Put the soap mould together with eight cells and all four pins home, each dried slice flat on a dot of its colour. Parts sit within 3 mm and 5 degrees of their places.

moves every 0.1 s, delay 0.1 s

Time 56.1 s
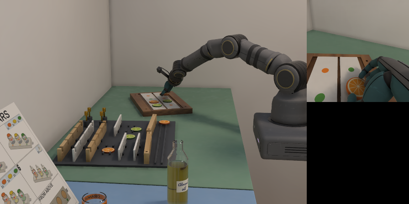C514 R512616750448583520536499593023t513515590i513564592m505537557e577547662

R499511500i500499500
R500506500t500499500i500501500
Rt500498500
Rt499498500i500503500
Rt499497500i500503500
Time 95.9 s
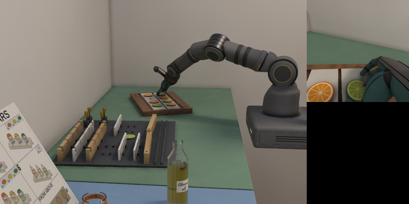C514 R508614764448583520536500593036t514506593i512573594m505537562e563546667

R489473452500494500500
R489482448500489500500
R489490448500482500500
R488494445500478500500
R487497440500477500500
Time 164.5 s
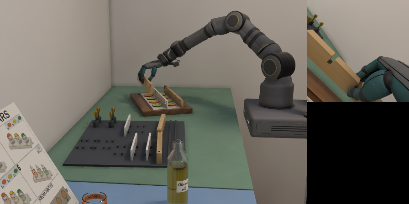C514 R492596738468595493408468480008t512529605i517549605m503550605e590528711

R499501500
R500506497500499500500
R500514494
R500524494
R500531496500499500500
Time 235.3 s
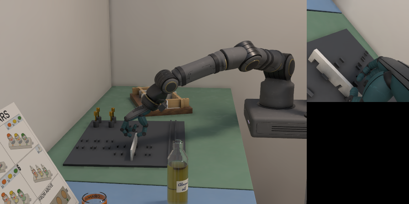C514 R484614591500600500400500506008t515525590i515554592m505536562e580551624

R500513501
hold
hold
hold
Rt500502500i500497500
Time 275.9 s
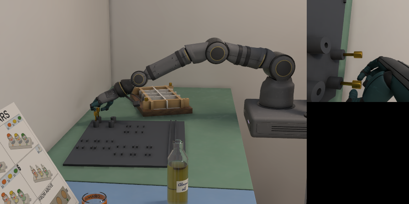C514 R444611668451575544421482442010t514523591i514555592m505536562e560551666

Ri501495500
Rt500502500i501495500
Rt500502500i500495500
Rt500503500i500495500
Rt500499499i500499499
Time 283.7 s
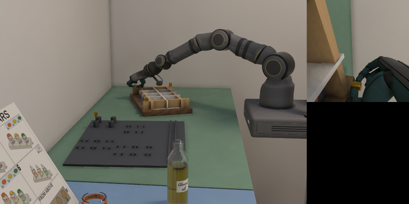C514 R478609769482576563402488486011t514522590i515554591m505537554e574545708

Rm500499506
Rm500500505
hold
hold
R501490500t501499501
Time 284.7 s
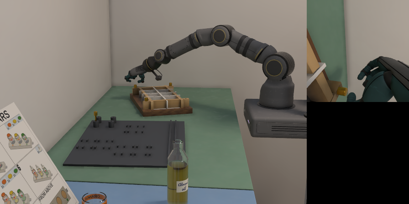C514 R476600762481576562402488485017t514518591i514559592m505536562e574538702

R481489435500487501500
R480494433499486501500
R479498431499486500500
R480499431499488501500
R480500431499488501500
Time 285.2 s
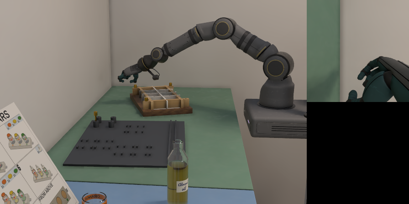C514 R468598736470576558406487468015t514520590i514559592m505536562e574532695

R480499432499489501500
R479499432499489501500
R479499431499489500500
R479500431500489501500
R480500432500489501500
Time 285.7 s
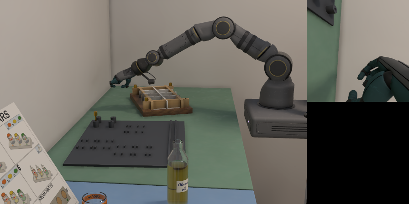C514 R460598709461576552412485455015t514520590i514559592m505536562e571531686

R480500432499489501500
R480499432499489501500
R480500432499488501500
R480501432499487501500
R480502433499485501500
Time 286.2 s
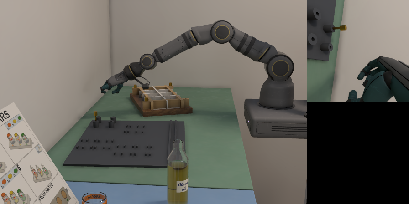C514 R452598682453576545420484442015t514520590i514559592m505536562e567535676

R480504435499484501500e487524485
R481508438499488501500e487528478
R482511443e488531469
R487514455500497501500e489529471
R491515469e493524478
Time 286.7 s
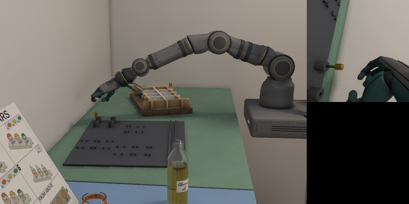C514 R444601658446576537429483432015t514520590i514559592m505536562e562546667

R496511484e496515488
R498507493e498508495
Re499503498
R500500500
hold
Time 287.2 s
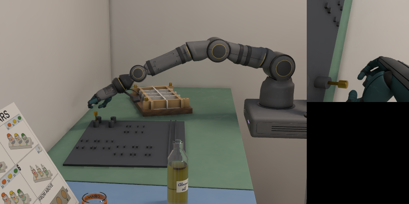C514 R443604654446575537429483431015t514520590i514559592m505536562e561549664

hold
R500507501
R500514501
R501519501
R501518501
R501512501
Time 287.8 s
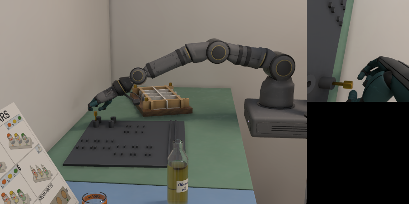C514 R443608654446575537429483431015t514520590i514559592m505536562e560552664

hold
hold
Rt500501500i500497500
Rt500503500i500495500
Rt500503500i500495500
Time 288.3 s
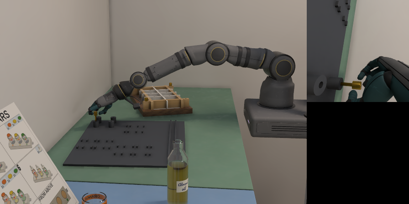C514 R443611654446575537429483431014t514521590i514558592m505536562e560553665

Rt500503500i500495500
Rt501503500i501495500
Ri501495500
Rt500503500i501495500
Rt500503500i501495500
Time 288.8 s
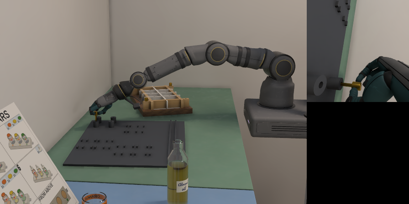C514 R443611654446575537429483431006t515525590i515550592m505536562e560553665

Ri500494500
Rt500500499i500498498
Rt500502498i500497497m500500498
Rt500503498m500500497
Rt501505498i501495498
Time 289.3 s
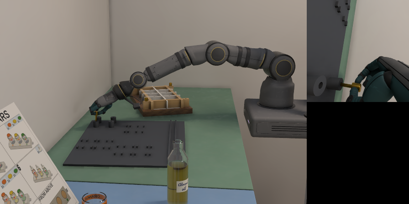C514 R443611654446575537429483431004t515526590i515548592m505537561e560553665

Rt501504499i501496499m500500497
Rt500503499m500500497
hold
Ri500497498
hold
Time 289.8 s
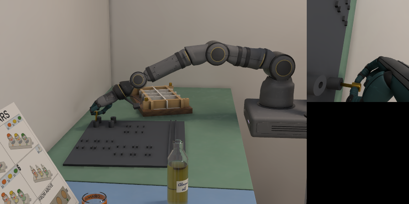C514 R443611654446575537429483431004t515526590i516548592m506537557e560553665

hold
hold
hold
R500499502
hold
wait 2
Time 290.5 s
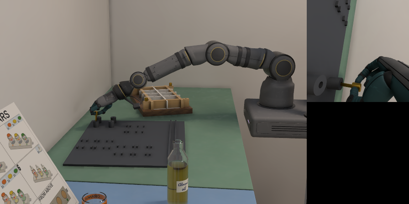C514 R443611654446575537429483431004t515526590i515548592m506537557e560553665

R501490501
R501480501
R501468501
R502461501
R508454506
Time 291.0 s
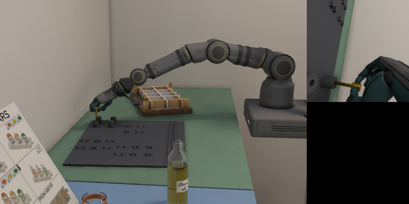C514 R443605654446575537429483431004t515526590i515548592m506537557e561548664

R517452511500502500500
R529461517500508499500
R538473522501516499500
R547486528501522498500i501496498
R553492535502525499500
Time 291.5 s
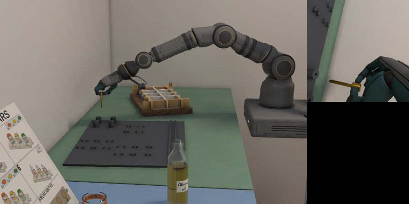C514 R452591659449575542424484437004t515526590i515548592m506537557e570531660

R558495541501526499500t501504499i501495498m500501499
R560496543501526499500m500501498
R559497543501527499500t501505498
R558497542502527499500m500500498
R556497541502527498500
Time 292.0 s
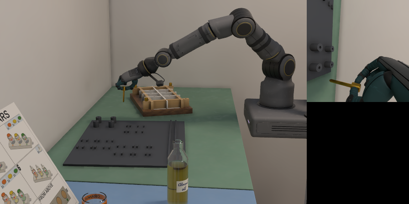C514 R474590674467576557407486465004t515526591i516547592m506538555e584523642

R555496541502526498500
R556497541502526498500e523522456
R557497541502526499500
R558497540501526499500
R559497539501525499500
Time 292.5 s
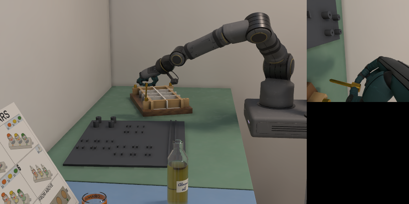C514 R497590690490575565401488498004t515526591i516547592m506537554e593529627

R561498538501525498500
R561499538501524498500
R558500535501524498500
R554501533501524498500
R549505530501521498500
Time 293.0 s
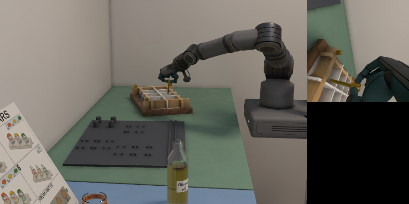C514 R521589705513575565405490530004t515526591i516547592m506537554e598536619

R544510526501516499500
R534515520501510499500
R523517514t500504498
R512513508t500503499i500497499m500500501
Rm500500502
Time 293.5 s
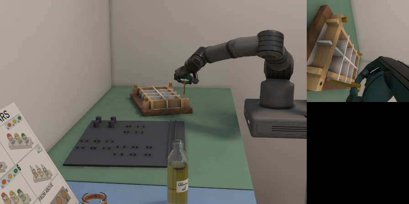C514 R536594713525574562412491546004t515526591i516547592m506537554e598539617

R502503502
Ri501497498m500500502
hold
hold
hold
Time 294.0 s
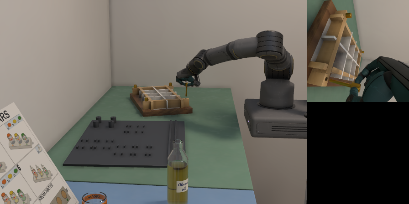C514 R537595713525574563412491546004t515526591i516547592m506537556e598539617

hold
R499500501
R499501501
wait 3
R499501500501500499500
R498502500503500498500
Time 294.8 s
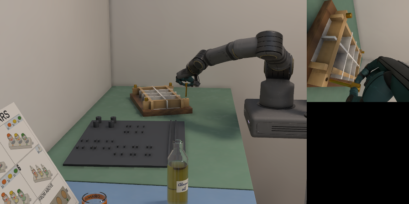C514 R536596713525574563412491546004t515526591i516547592m506537557e598540617

R498503499504500497500
R498503499505500497500
R498505499
R498507499
R499506500
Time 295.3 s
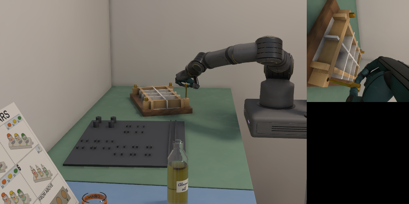C514 R536597713528570566411492546004t515526591i516547592m506537557e597545615

hold
hold
hold
hold
R500506501
R500512501
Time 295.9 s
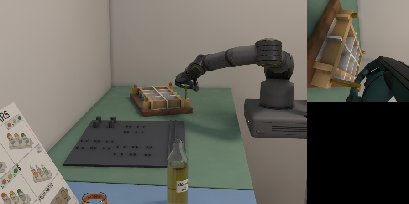C514 R536598713528570566411492546004t515526591i516547592m506537557e597546615

R500517501
R500519501
R500520500
R500519501
R500517501
